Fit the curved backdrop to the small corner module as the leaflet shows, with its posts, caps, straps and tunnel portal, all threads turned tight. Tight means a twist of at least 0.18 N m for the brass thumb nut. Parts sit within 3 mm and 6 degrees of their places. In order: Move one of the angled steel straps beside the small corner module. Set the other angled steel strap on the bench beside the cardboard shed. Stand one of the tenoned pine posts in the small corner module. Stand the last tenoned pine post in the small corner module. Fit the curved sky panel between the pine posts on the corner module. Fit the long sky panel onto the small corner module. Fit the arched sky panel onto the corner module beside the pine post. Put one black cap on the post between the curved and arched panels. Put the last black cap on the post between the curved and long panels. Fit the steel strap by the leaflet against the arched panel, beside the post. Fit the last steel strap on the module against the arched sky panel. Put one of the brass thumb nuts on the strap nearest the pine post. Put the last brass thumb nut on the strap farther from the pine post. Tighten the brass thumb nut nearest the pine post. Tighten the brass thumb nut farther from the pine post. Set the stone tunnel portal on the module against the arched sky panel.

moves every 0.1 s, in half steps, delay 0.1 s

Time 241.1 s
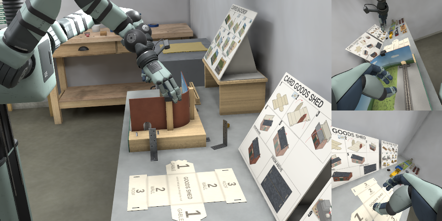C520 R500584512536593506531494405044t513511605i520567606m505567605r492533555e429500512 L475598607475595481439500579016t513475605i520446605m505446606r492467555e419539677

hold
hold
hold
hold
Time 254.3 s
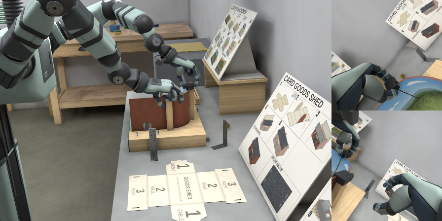C520 R498597536535589530594465495044t513511605i520567606m505567605r492533555e431509487 L516600586513599500401513497025t513481605i520442605m505443605r492464547e444531634

L499500503500500504500
L498500501500500504500
L498500501500500504500
L498500501500500504500t499489497i499505498
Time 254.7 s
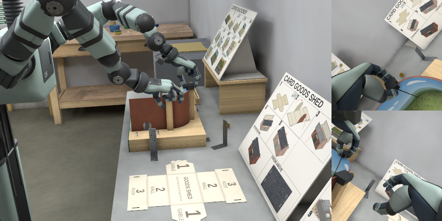C520 R498597536535589530594465495044t513511605i520567606m505567605r492533555e431509487 L516600586509600500400509496025t513481605i520442605m505443605r492464547e444531633

L498500501500500504500
L498500501500500504500
hold
L498500501500500504500
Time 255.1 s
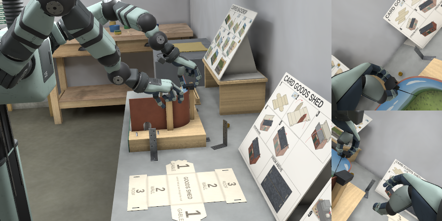C520 R498597536535589530594465495044t513511605i520567606m505567605r492533555e431509487 L517600586506600499400506496025t511481604i520443604m505443605r492464547e444531632

L498500501500500504500
L498500501500500504500
hold
hold
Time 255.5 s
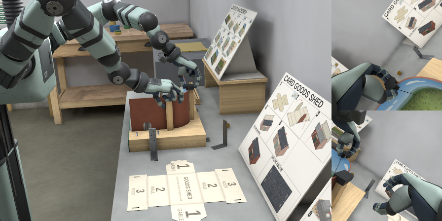C520 R498597536535589530594465495044t513511605i520567606m505567605r492533555e431509487 L517600586503600499400503496025t511481604i520443604m505443605r492464547e445531631

Lt502489498i500505499
L499498503501500502500
hold
hold
hold
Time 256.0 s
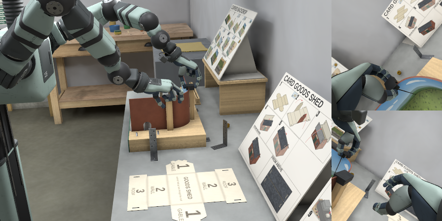C520 R498597536535589530594465495044t513511605i520567606m505567605r492533555e431509487 L517600586502600500400502496025t512481604i520443605m505443605r492464547e445531631

hold
L496502502498500501500
L496504502496500502500
L498504501496502502500
L498504501
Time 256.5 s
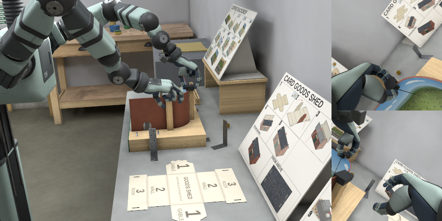C520 R498597536535589530594465495044t513511605i520567606m505567605r492533555e431509487 L517601586501600498400501497025t512481604i520443605m505443605r492464547e445532632

L496504502498502501500
L496502502497502503500
hold
L498500501
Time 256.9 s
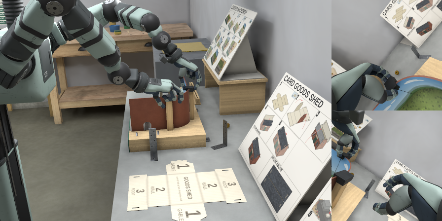C520 R498597536535589530594465495044t513511605i520567606m505567605r492533555e431509487 L517602586499600496400499498025t512481604i520443605m505443605r492464547e445532632

hold
L496500502
L496500502
hold
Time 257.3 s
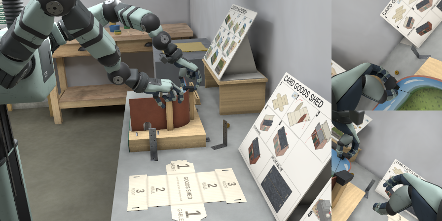C520 R498597536535589530594465495044t513511605i520567606m505567605r492533555e431509487 L517602586499600496400499498025t512481604i520443605m505443605r492464547e445532632

hold
Lt500494499i500502499m500503499
Lt500499500i500500501m500501500
Lt500501500i500499500m500499500
hold
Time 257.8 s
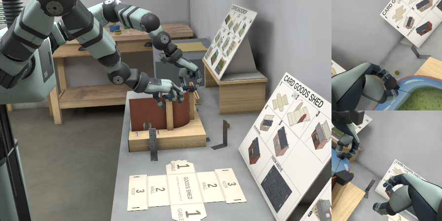C520 R498597536535589530594465495044t513511605i520567606m505567605r492533555e431509487 L517602586499600496400499498028t512483604i520442605m505442606r492464547e445532632

Lt500501500i500499500m500499500
Lt500501500i500498500m500498500
Lt500505500i500495500m500494500
Lt500507500i500493500m500491500r500501504
Lt500505500r500503505
Li500496500r500502506
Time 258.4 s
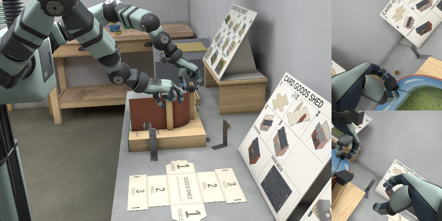C520 R498597536535589530594465495044t513511605i520567606m505567605r492533555e431509487 L517602586499600496400499498039t512488604i520436605m505435606r492464548e445533632

Lr500501505
Lr500500504
hold
L498496501
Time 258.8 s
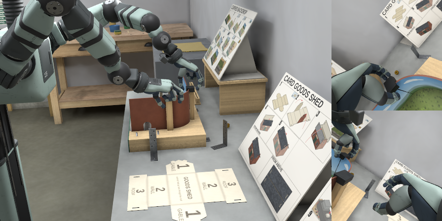C520 R498597536535589530594465495044t513511605i520567606m505567605r492533555e431509487 L517602586499600496400499498043t512489604i520433605m505432606r492466555e445533632

L498492501
L496488502
L496484502
L496480502e500500500
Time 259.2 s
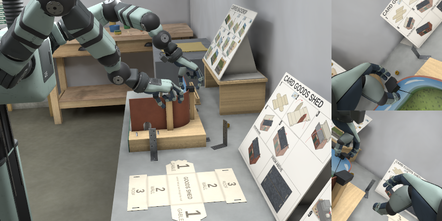C520 R498597536535589530594465495044t513511605i520567606m505567605r492533555e431509487 L517601586499600496400499498043t512489604i520433605m505432606r492466555e445532632

L496484502
hold
L498498501
hold
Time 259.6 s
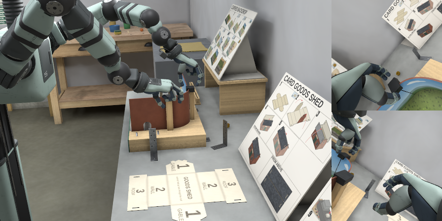C520 R498597536535589530594465495044t513511605i520567606m505567605r492533555e431509487 L517598586499600496400499498043t512489604i520433605m505432606r492466555e445531632

hold
R515502505494496502500t500504500i500496500m500496500 L489480509497504499500
R535508512491492504500t500507500i500493500m500493500 L478462520494510500500
R549514519487490505500t500510500i500490500m500490500 L466460538487518501500
R561516522483488507500t500503499i500498499m500498499 L456466551483524501500
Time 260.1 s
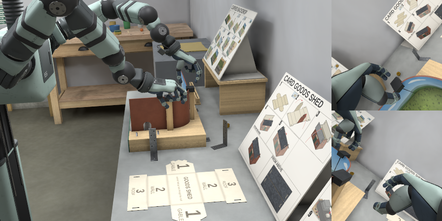C520 R504598537532591527594467500035t513515605i520563606m505563606r492533555e435511491 L514593588499600493400499504043t512489604i520433605m505432606r492466555e441528642

R567518526481484506500t500507499i500496499m500496499r500501499 L448464558481528501500
R569518526483484505500t500501500i500497500m500498500r500501500 L446464557480528504500
R571520520481484506500t500503500m500496500 L448464552481528506500
R572520518480484504500t500499500i500501500m500500501r500500501 L452468546485526506500
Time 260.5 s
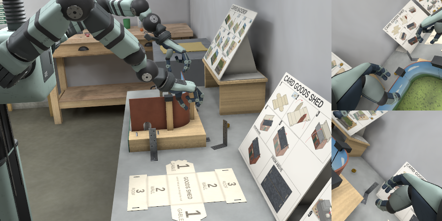C520 R519603542524596516595473515025t513521604i520558605m505558605r492534555e443517502 L503586600495598479403500524043t512489604i520433605m505432606r492466555e429529664

R572520518479484502500t500506499i500498499m500498499r500499500 L461474538487522505500
R571520520481484501500t499500500i500499500m500499500 L472482527491516504500
R571520520481484501500i500499500m500499500 L484490513494508502500
R563520517483486501500t500503500i500498500m500497500r500500499
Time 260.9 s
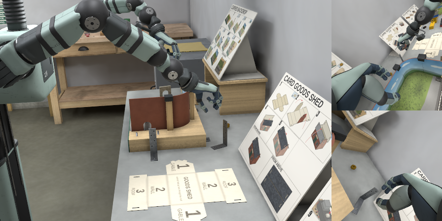C520 R536608546520598504593480531021t513523604i520556605m505556605r492534555e450529514 L495581608488595472407500538043t512489604i520433605m505432606r492466555e422531672

R543526510488490498500t501509498i500496499m500495499r500500498
R521528504493494499500t501500500i500501500m499500500r500500501
R506518500t500498500i500501500m500502500r500500501
Ri500502501
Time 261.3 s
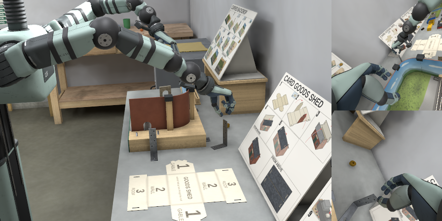C520 R545614548520598497591483539015t513526603i520555605m505554605r492533555e453539519 L495581608488595471408500538043t512489604i520433605m505432606r492466555e422531672

Rt499498501
hold
hold
hold
R498498496 L498500496
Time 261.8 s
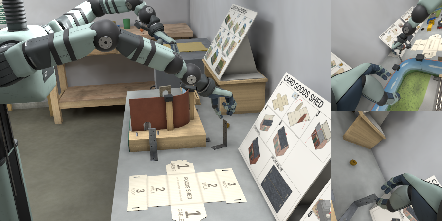C520 R545614548520598497591483539021t512523605i520556606m505556605r492534555e453539519 L495581608488595471408500538043t512489604i520433605m505432606r492466555e422531672

L498500494
hold
R497498497
hold
hold
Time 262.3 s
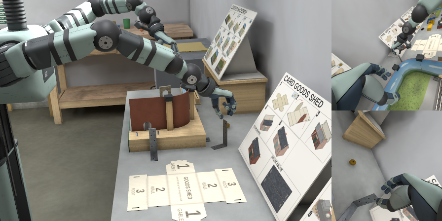C520 R545614548520598497591483539021t512523605i520556606m505556605r492534555e453539519 L495581607488595471408500538043t512489604i520433605m505432606r492466555e423531671

R497512497499494498500
R495528498499490498500
R495534498
R497530497500498500500 L499498498
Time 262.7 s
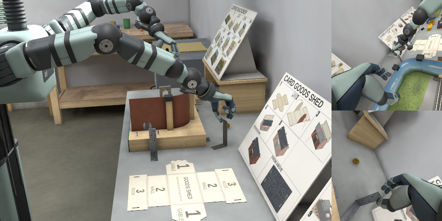C520 R545619547521598497589482543021t512523605i520556606m505556605r492534555e454542518 L495581607488595471408500538043t512489604i520433605m505432606r492466555e423531671

R497516499
hold
hold
hold
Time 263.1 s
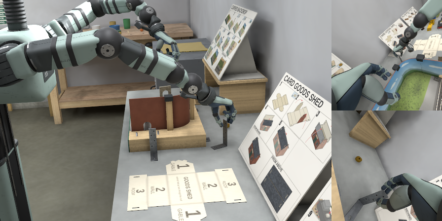C520 R545621548521598497589483543021t512523605i520556606m505556605r492534555e454544518 L495581607488595471408500538043t512489604i520433605m505432606r492466555e423531671

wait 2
Rt500505500i500496500m500497501
Rt500506500i500494500m500496501
Rt500506500i500494500m500495500
Rt500506500i500494500m500494500
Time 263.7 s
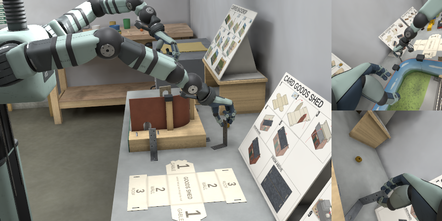C520 R545621548521598497589483543012t513528605i520551606m505553606r492534555e454544518 L495581607488595471408500538043t512489604i520433605m505432606r492466555e423531671

Rt500505500i500494500m500494500
Rt500505500i500494500m500495500
Rt500506500i500493500m500494500
Ri500496499
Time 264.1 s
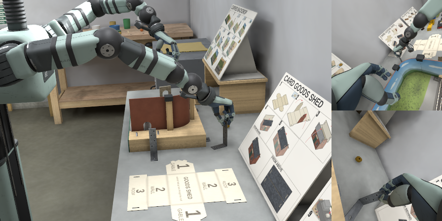C520 R545621548521598497589483543001t513533605i520546606m505546606r492534555e454544518 L495581607488595471408500538043t512489604i520433605m505432606r492466555e423531671

Rt500505498i499497498m500498499
R497500497t501510495i498496497m499497497r500500498
Rt502514494i499497498m499496497
Rt502513495r500500497
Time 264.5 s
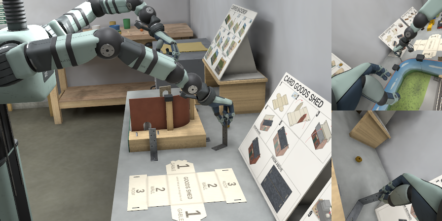C520 R545622547520598497589483543000t512534604i520544606m505546605r492534554e454544518 L495581607488595471408500538043t512489604i520433605m505432606r492466555e423531671

Rt502513496i499494498m500493497
Rt502512496r500500498
hold
R496496500i498493497r500500498
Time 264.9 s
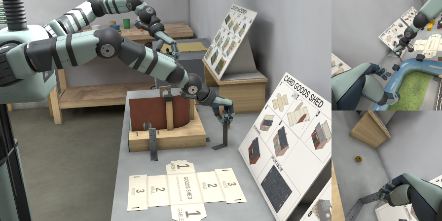C520 R545622547521598497589483543000t512534604i520544606m506545605r492534552e454544518 L495581607488595471408500538043t512489604i520433605m505432606r492466555e423531671

hold
hold
Rm499494497r500501498
hold
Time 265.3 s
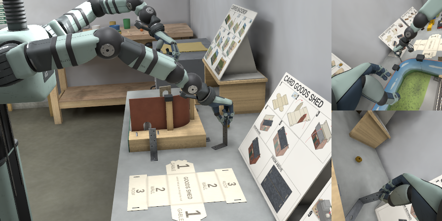C520 R545621548521598497589483543000t512534604i520544606m505545605r492534550e454544518 L495581607488595471408500538043t512489604i520433605m505432606r492466555e423531671

Rr500498499
Rr500498499
hold
Rr500499500
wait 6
R497488497
R497478497
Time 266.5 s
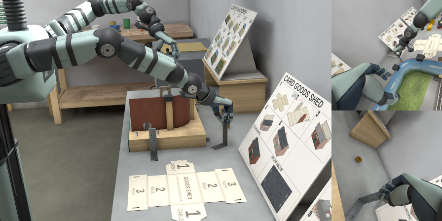C520 R545621548521598497589483543000t512534605i520544606m505545605r492532549e454543518 L495581607488595471408500538043t512489604i520433605m505432606r492466555e423531671

R497478499
R497484499
hold
R497494497
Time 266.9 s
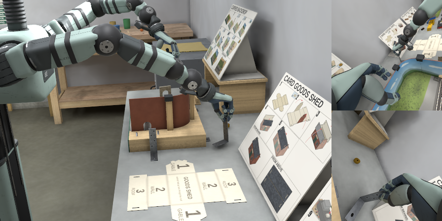C520 R545618548521598497589483543000t512534605i520544605m505545605r492532549e453541518 L495581607488595471408500538043t512489604i520433605m505432606r492466555e423531671

hold
hold
hold
R497470499502496499500
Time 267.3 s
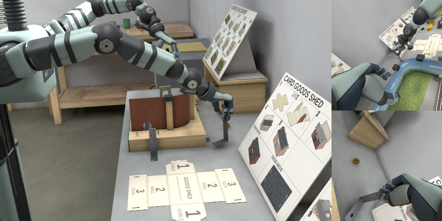C520 R545617547521598497589483543000t512534605i520544605m505545605r492532549e453541518 L495581607488595471408500538043t512489604i520433605m505432606r492466555e423531671

R497442499501492497500
R493416499501484497500
R484404498501474497500
R463402500503470497500
